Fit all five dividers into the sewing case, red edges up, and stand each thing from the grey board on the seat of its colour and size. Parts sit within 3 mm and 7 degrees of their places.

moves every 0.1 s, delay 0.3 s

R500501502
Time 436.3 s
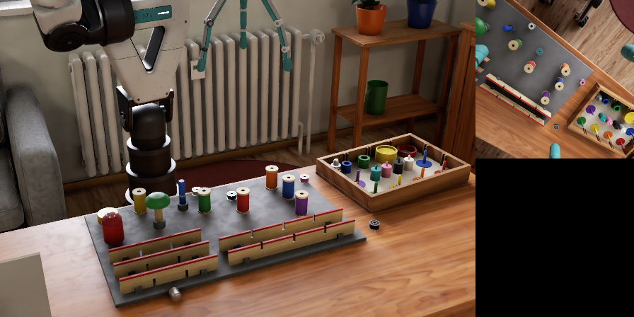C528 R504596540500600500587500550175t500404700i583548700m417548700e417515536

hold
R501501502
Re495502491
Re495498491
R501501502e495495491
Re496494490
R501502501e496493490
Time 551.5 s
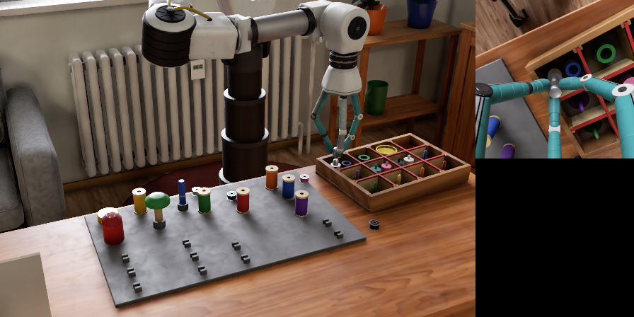C528 R557655555500600500586500450013t500488699i512506699m488507699e470580535

R501503502i492495497
R501505503
R501507503
R501507503
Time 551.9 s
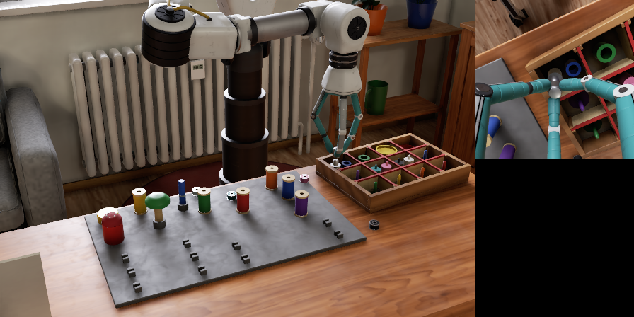C528 R557655554500600500586500450013t500488698i511507698m488506699e470580535

R501507502
R500507502
R500507502
R500508502
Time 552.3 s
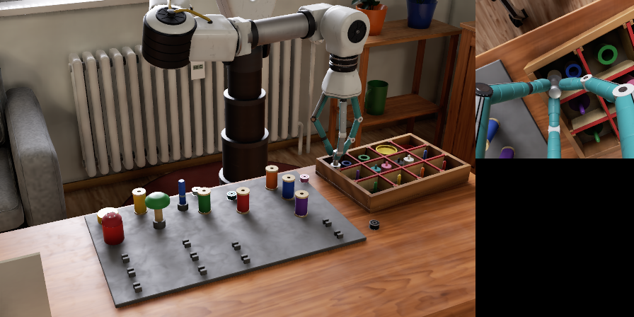C528 R558657555500600500586500450013t500488699i511506698m488506699e470581536

R501508502
R501507502
hold
R500502501
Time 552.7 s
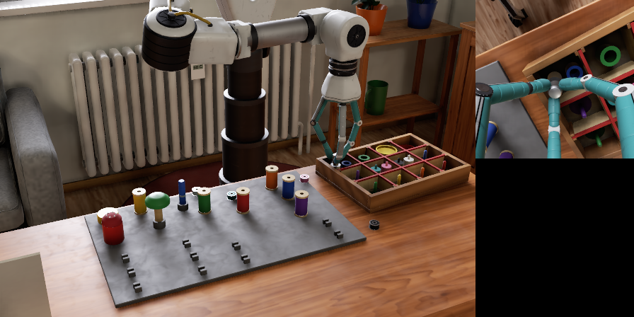C528 R558660555500600500586500450013t500488699i511506698m488506699e470582536

hold
hold
hold
Rt500504499i493497498m508496498
Rt500501499i498499499m503499499
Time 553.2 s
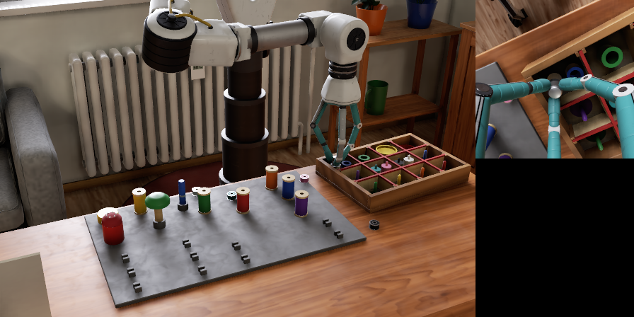C528 R558661555500600500586500450013t500488699i511506698m488506699e470583536

Rt500499500i501500500m499500500
Rt500499500i501501500m499500500
R501501502t500498500i501501500m498501500
Rt500498500i502501500m498501500
Rt500498500
Rt500497500i502501500m499501500
Rm499501500
Rt500498501i501501501
Ri501501501
Rm499501500
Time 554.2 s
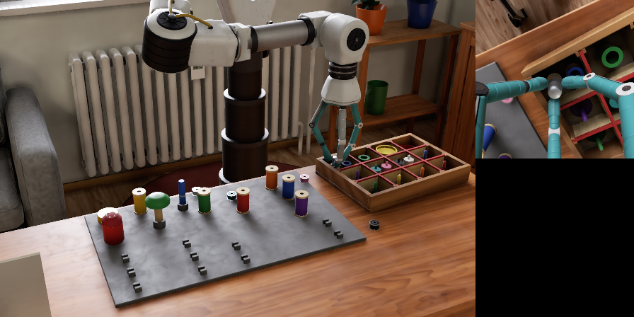C528 R558661555500600500586500450021t500483699i515508699m485508699e470583536

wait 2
R500492502t500498500i502501500m498501500
R499483501
R494472499e487482494
R486468496
R471471490
R457478484500500501500
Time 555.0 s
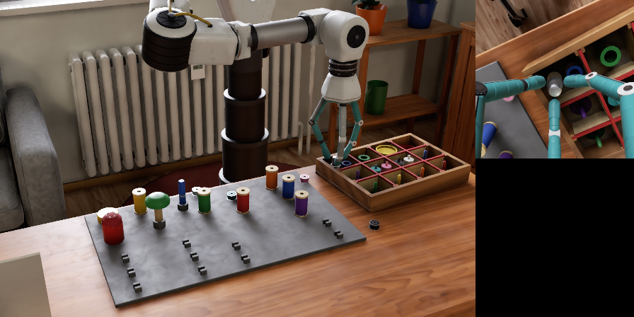C528 R558659555500600500586500450028t500480700i518510700m482510699e470582536

R447486480
R443492478
R442495478
R442497478e431486516
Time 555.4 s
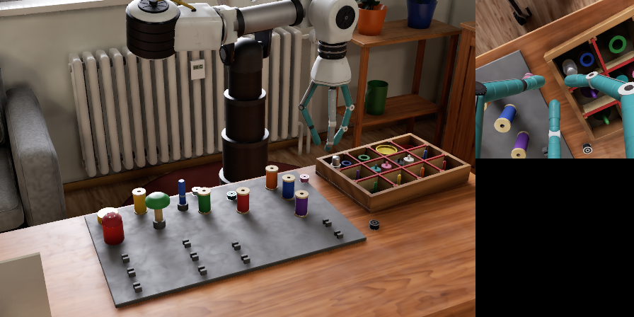C528 R551649552501600500586499450029t500479700i518510700m482510699e460575534

R442497478e432485520
R443497478e436484523
R443497478e440485526
R443496478
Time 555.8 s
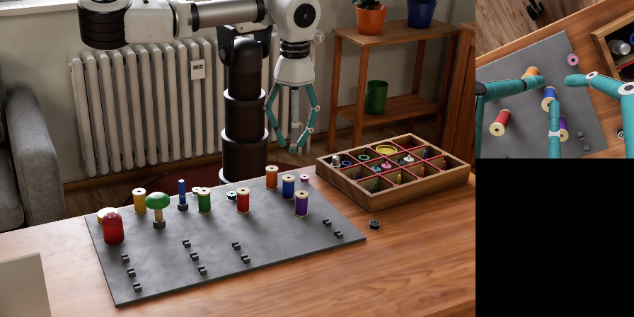C528 R531646544500600500586500450029t500479700i518510700m482510699e438571537

R443496478
R443496478
R443497478
R444498478
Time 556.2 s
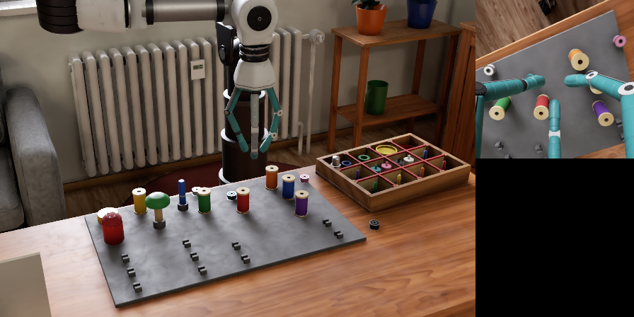C528 R510645536500600500586500450029t500479700i518510700m482510699e417565546

R446501479
R452505482
R466510488
R479514493
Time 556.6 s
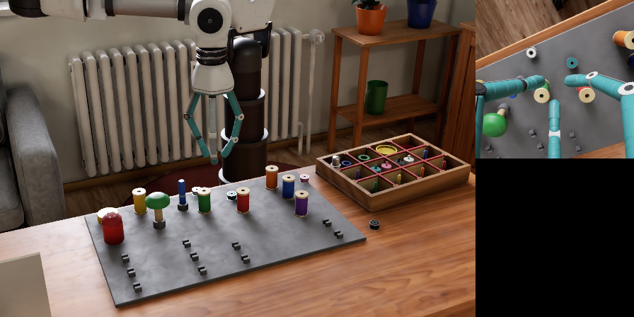C528 R486644526500600500586500450029t500479700i518510700m482510699e401560557

R492511497
hold
hold
hold
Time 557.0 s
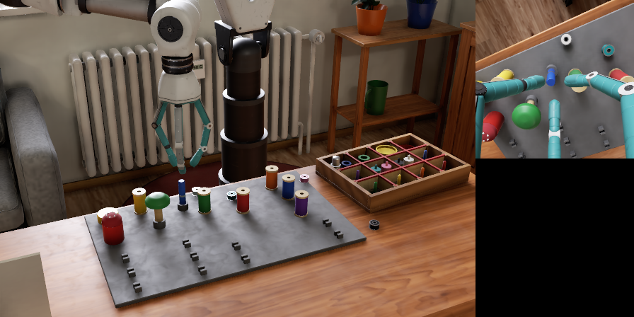C528 R473646521500600500586500450029t500479700i518510700m482510699e393558565

hold
hold
hold
R502500503
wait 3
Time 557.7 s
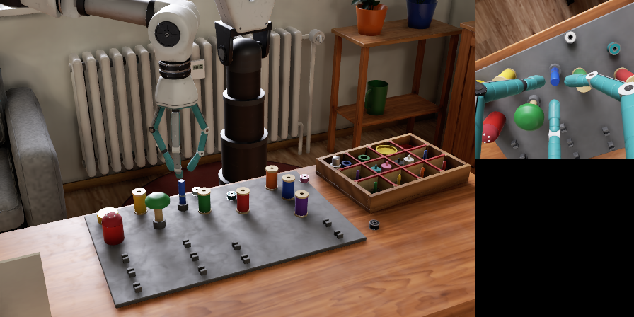C528 R472648520500600500586500450029t500479700i518510700m482510699e393558565

R500507501
R500513501
R500520501
R500521501
